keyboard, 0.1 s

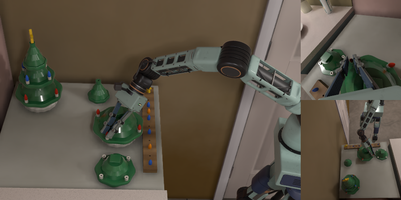R -81 1176 1108, -51 73 -45, -66 0 75, 19. Camera 1269, 4 67 74, 100 -6 0

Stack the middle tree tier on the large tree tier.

> r5
